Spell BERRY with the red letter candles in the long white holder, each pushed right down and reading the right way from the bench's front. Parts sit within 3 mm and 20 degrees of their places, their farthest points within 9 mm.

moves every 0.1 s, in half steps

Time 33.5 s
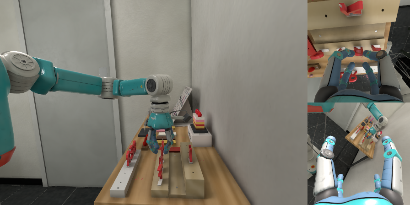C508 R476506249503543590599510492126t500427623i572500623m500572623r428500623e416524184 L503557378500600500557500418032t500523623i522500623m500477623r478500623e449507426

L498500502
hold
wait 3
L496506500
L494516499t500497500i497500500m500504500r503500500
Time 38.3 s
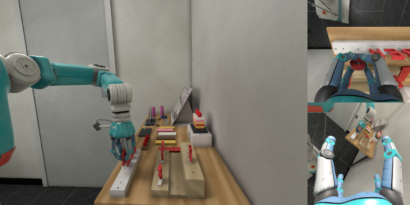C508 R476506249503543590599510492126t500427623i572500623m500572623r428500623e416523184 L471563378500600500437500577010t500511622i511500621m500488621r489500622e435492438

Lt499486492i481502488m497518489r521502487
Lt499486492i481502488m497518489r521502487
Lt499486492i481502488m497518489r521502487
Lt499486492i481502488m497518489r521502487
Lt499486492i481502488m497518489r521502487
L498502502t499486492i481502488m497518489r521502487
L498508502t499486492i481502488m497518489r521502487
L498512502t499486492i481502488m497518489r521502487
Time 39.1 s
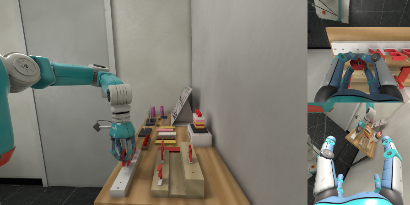C508 R476506249503543590599510492126t500427623i572500623m500572623r428500623e416523184 L471564378500600500437500577010t500511622i511500621m500488621r489500622e434492438

L498514502t499486491i481502488m497518489r521502486
L498510502t499486491i481502488m497518489r521502486
L498506500t499486491i481502488m497518489r521502486
L500506500t499487492i481502488m497518489r521502486
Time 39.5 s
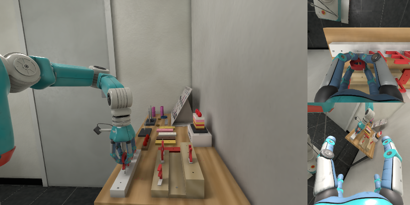C508 R476506250503543590599510492126t500427623i572500623m500572623r428500623e416523184 L471567378500600500437500577010t500511622i511500621m500488621r489500622e434494438

L500508500t499487492i481502488m496518489r521502486
Lt499487492i481502488m496518489r521502486
Lt499487492i481502488m496518489r521502486
L498500502t499487492i481503488m496518489r521502486
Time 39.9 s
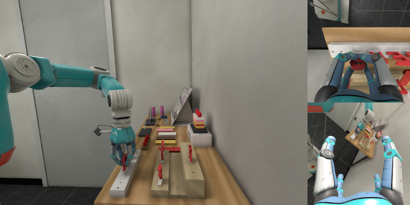C508 R476506249503543590599510492126t500427623i572500623m500572623r428500623e416523184 L471568378500600500437500577010t500511622i511500621m500488621r489500622e435495437

Lt499487492i482503488m496518489r521503486
Lt499486492i482503488m496518489r521503486
L498504500500502498500t499486492i482503488m496518489r521503486
L498508500t499487492i482503488m496518489r521503486
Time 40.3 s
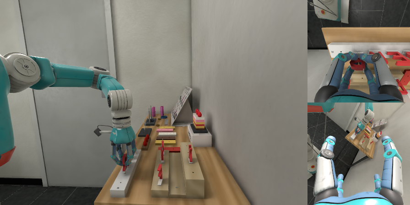C508 R476506249503543590599510492126t500427623i572500623m500572623r428500623e416523184 L471568378500600500437500578010t500511622i511500621m500488621r489500622e434495438

L498512500500502498500t499487492i482503488m496518489r521503486
L498516502500502498500t499487492i482503488m496518489r521503486
L496518502t499487492i482503488m496518489r521503486
L498516502500502500500t499487492i482503489m496518489r521503486
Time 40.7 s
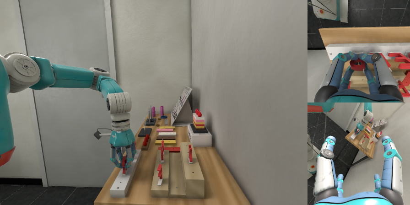C508 R475506249503543590599510492126t500427623i572500623m500572623r428500623e416523184 L471571378502600500438501578010t500511622i511500621m500488621r489500622e434496438

L498512500t499487492i482503489m496518489r521503486
L498510500t499487493i482503489m496518489r520503487
L498512500t499487493i482503489m496518489r520503487
Lt499487493i482503489m496518489r520503487
Lt500486491i481500488m500519488r521500486
hold
L498510502t500489494i485500492m500515492r516500491
L498506502t500496498i495500497m500505497r506500497
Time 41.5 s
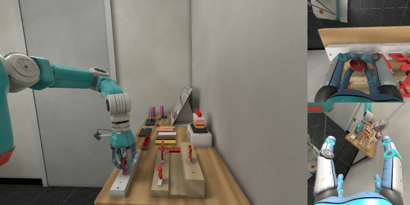C508 R475506249503543590599510492126t500427623i572500623m500572623r428500623e416524184 L471571378502600500439501579010t500511622i511500621m500488621r489500622e434497437

L498500500t500501500i501500500m500499500r499500500
L498498500t500502500i502500500m500498500r498500500
L498496502t500503500i503500500m500497500r497500500
L498486500t500504500i504500500m500496500r496500500
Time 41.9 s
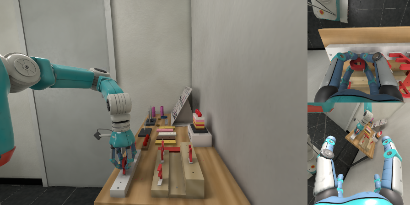C508 R476506250503543590599511492126t500427623i572500623m500572623r428500623e416524184 L471571378501600500439501579015t500514622i513500621m500485621r486500622e434496438

L498472500500498500500t500509500i509500501m500491501r491500500
L500452500t500508501i508500502m500491502r491500501
L502440500500496502500t500505501m500495502r494500501
L508446503500482502500
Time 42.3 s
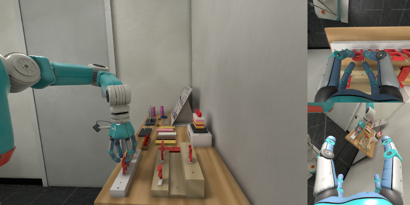C508 R476506250503543590599510492126t500427623i572500623m500572623r428500623e416523184 L471562378501600500437501578032t500522623i521500622m500477623r478500623e434490438

L513464507500464502500
L523476512500436502500
L530480517500410502500
L536484520500400500500
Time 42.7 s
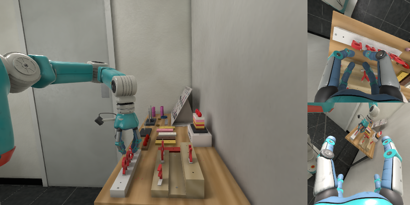C508 R476506250503543590599510492126t500427623i572500623m500572623r428500623e416523184 L476557380500600500409500543032t500523623i522500623m500477623r478500623e434488438

L540488522500400500500
L542490522500398500500
L542490522500396500500
L542492522500398500500
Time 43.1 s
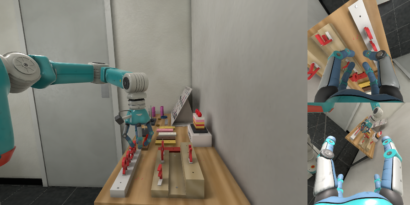C508 R476506250503543590599510492126t500427623i572500623m500572623r428500623e416523184 L485555385500600500405500470032t500523623i522500623m500477623r478500623e436489437

L542494522500398500500
L540496522500398500500
L536498520500398500500
L534498520500396500500
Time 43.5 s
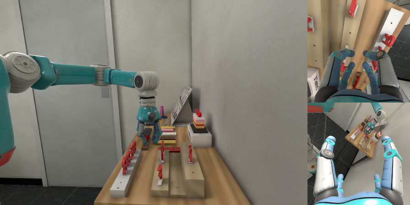C508 R476506249503543590599510492126t500427623i572500623m500572623r428500623e416523184 L494554389500600500451500413032t500523623i522500623m500477623r478500623e438492436

L532498517500398500500
L529500515500400500500
L523502514500398502500
L521502512500396502500
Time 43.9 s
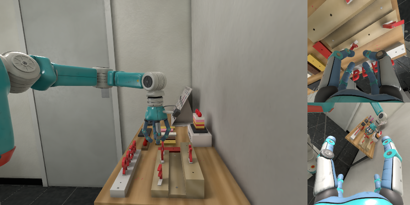C508 R476506249503543590599510492126t500427623i572500623m500572623r428500623e416523184 L500555393500600499524500403032t500523623i522500623m500477623r478500623e441495434

L519504510502402500500
L515506510502424500500
L509508507500450500500
L504508504500474500500
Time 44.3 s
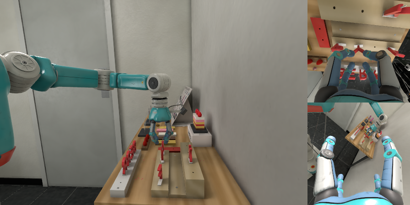C508 R476506249503543590599511492126t500427623i572500623m500572623r428500623e416523184 L504556394500600500573500431032t500523623i522500623m500477623r478500623e443497433

L500508502
L500504500
L500502500
hold
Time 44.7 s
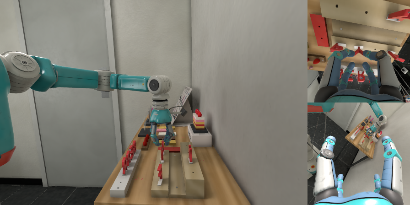C508 R476506249503543590599511492126t500427623i572500623m500572623r428500623e416523184 L504558395500600500575500434032t500523623i522500623m500477623r478500623e443498432

hold
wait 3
L498502500
L496510500500498500500t500497500i497500500m500504500r503500500
L496522500t500495498i494500498m500507497r507500498
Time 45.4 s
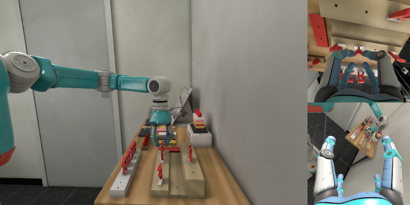C508 R476506249503543590599510492126t500427623i572500623m500572623r428500623e416523184 L504559394500600500576500434031t500522623i522500623m500478623r478500623e443499432

L498530500t500497500i498500500m500504500r503500500
L498530500t500498499i497500499m500504499r503500499
L498522500t500494497i491500496m500509496r509500496
L498516500t500496501i497500501m500504501r504500501
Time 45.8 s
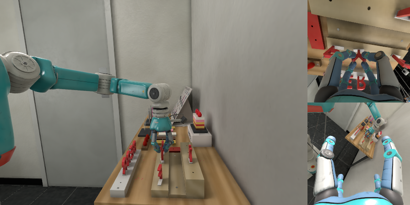C508 R476506250503543590599511492126t500427623i572500623m500572623r428500623e416523184 L504566394500600500576500435019t500517622i516500621m500484622r484500622e443502432

L498510500t500498502
Lt500503502i503500502m500497502r497500502
Lt500497497i493500496m500507496r507500496
Lt500486493i480500490m500520489r520500489
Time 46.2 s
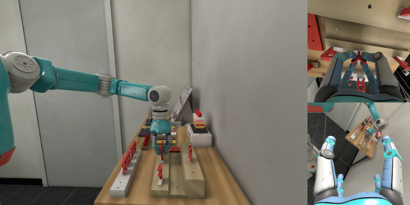C508 R476506250503543590599511492126t500427623i572500623m500572623r428500623e416523184 L504567394500600500576500435016t500516623i515500622m500486622r486500622e443503432

Lt500497501i502500501m500499501r502500501
L500496502t500499500i497500499m500503499r502500499
L500492502t500493495i488500493m500512493r511500493
L498486500t500486490i479500486m500521486r520500486
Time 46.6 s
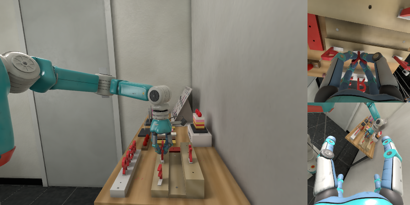C508 R476506249503543590599511492126t500427623i572500623m500572623r428500623e416523184 L504567394500600500576500435011t500513622i513500622m500489622r489500621e443503432

L498474500t500487492r519500488
L498460498i481500489m500518488
L495448491i482500489
L490440481500502500500
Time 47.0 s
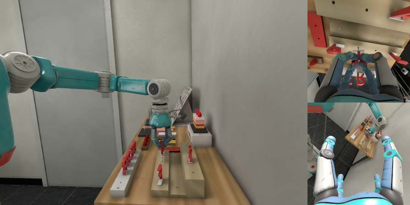C508 R476506250503543590599511492126t500427623i572500623m500572623r428500623e416523184 L504560394500600500576500435009t500512621i512500621m500490621r490500621e443499432

L476438459500506500500
L462442440500510500500
L449454427500510500500
L439466424500510500500
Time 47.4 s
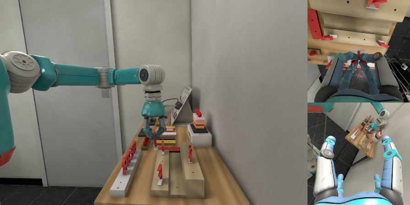C508 R476506249503543590599511492126t500427623i572500623m500572623r428500623e416523184 L496548382500600500572500431009t500512621i512500621m500490621r490500621e444495432

L429480427498510500500
L422490432498510500500
L419504442500510502500
L420518456500510502500
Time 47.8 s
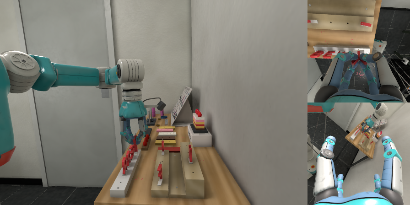C508 R476506249503543590599510492126t500427623i572500623m500572623r428500623e416523184 L480546368500600500566500425009t500512621i512500621m500490621r490500621e445496431

L432536473500508500500
L451546487500506500500
L472546497
L488540501
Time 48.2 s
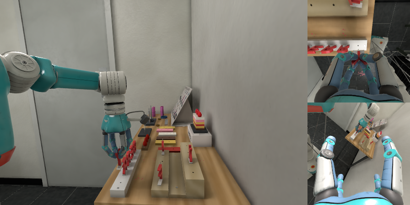C508 R476506250503543590599510492126t500427623i572500623m500572623r428500623e416523184 L469555364500600500563500422009t500512621i512500621m500490621r490500621e443500432

L496530502
L498518500
hold
L500500502
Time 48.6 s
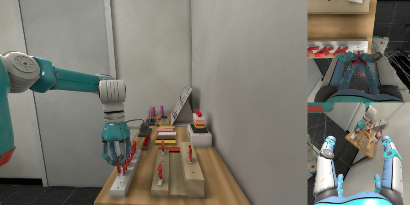C508 R476506250503543590599510492126t500427623i572500623m500572623r428500623e416523184 L469560364500600500563500422009t500512621i512500621m500490621r490500621e443503432

hold
hold
hold
L500502502
L500506502
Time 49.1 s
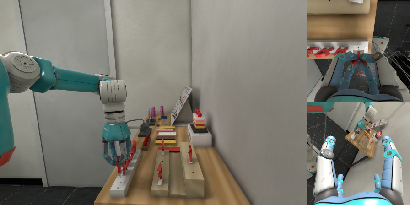C508 R476506249503543590599510492126t500427623i572500623m500572623r428500623e416523184 L469561365500600500563500422009t500512621i512500621m500490621r490500621e443503432

L498510502
L498512502
L500510500
L500506500
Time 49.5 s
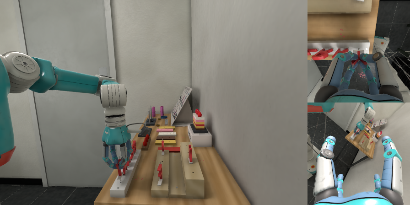C508 R476506250503543590599510492126t500427623i572500623m500572623r428500623e416523184 L469563365500600500563500422009t500512621i512500621m500490621r490500621e442504432

L498506500
L498508500
hold
hold
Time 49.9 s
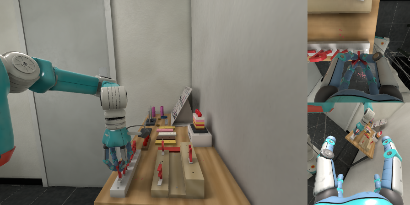C508 R476506249503543590599510492126t500427623i572500623m500572623r428500623e416523184 L469565365500600500563500422009t500512621i512500621m500490621r490500621e442505432

hold
L500504502498500502500
L502508504496502504500
L502512504496502504500
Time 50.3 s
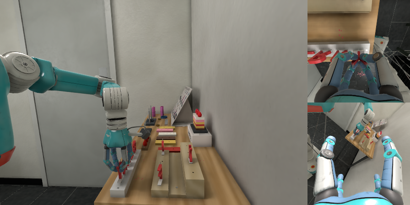C508 R475506249503543590599510492126t500427623i572500623m500572623r428500623e416523184 L470566365498600498562499422009t500512621i512500621m500490621r490500621e442505432

L502516504496502504500
L500518504
L500516502
L500512502500500502500m501517489
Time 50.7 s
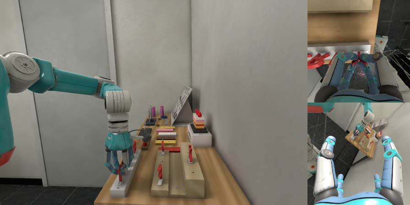C508 R475506249503543590599510492126t500427623i572500623m500572623r428500623e416523184 L470568365497600496562499421009t500512621i512500620m500490620r490500621e441506432

L500512502
hold
hold
L498506502t500492496i487500493m501513493r514500492
L498500502t500497499i495500498m500505498r505500498
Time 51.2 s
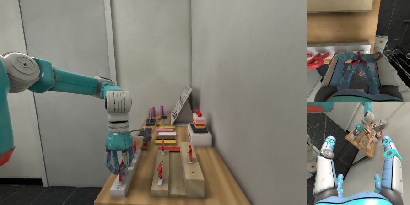C508 R475506249503543590599510492126t500427623i572500623m500572623r428500623e416524184 L470568365496600496562499421009t500512621i512500620m500490620r490500621e441506432

L498498502t500501500i501500500m500499500r499500500
L500498502t500502500i502500500m500498500r498500500
L500492502502500498500t500503500i502500500m500497500r497500500
L498482502502498496500t500504500i503500500m500496500r496500500
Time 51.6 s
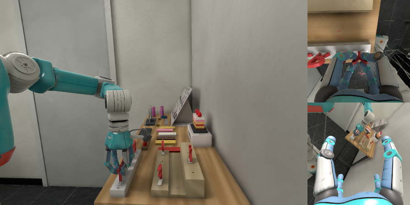C508 R476506250503543590599511492126t500427623i572500623m500572623r428500623e416524184 L470567365497600497562500421016t500516622i515500621m500486621r486500621e441506432

L498466500502498496500t500506501i507500501m500493501r492500501
L498454500504498496500t500506501i507500501m500493501r492500501
L500440504t500513501i514500501m500486501r485500501
L499430508502500496500t500520501i520500501m500479501r480500501
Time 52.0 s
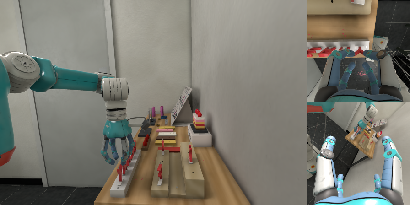C508 R476506249503543590599511492126t500427623i572500623m500572623r428500623e416523184 L470557366499600499563500422037t500526623i525500622m500476622r475500622e442501433

L501428514t500519501i520500501m500479501r479500501
L500434522t500513500
L501448526i508500500m500492500
L502462524i504500500
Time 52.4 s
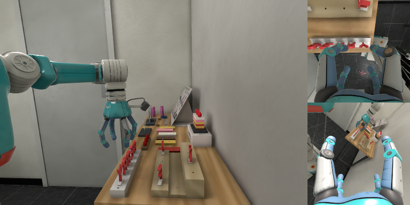C508 R476506249503543590599510492126t500427623i572500623m500572623r428500623e416523184 L470545371500600500563500422071t500543623i542500623m500458623r458500623e439490435

L500476520
L501486514
L499492506
hold
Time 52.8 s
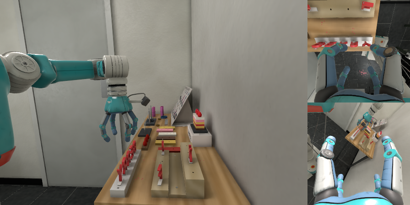C508 R476506250503543590599511492126t500427623i572500623m500572623r428500623e416523184 L470542373500600500563500422072t500543623i543500623m500457623r457500623e436485437

hold
hold
hold
hold
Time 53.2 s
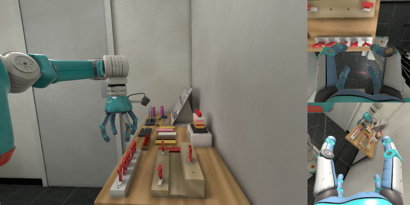C508 R476506250503543590599510492126t500427623i572500623m500572623r428500623e416523184 L470542373500600500563500422072t500543623i543500623m500457623r457500623e436485437

hold
hold
hold
hold
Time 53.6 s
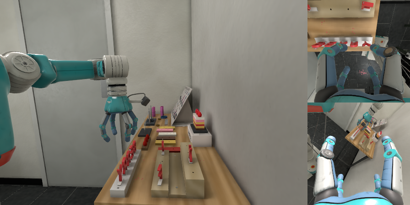C508 R476506250503543590599510492126t500427623i572500623m500572623r428500623e416523184 L470542373500600500563500422072t500543623i543500623m500457623r457500623e436485437

done
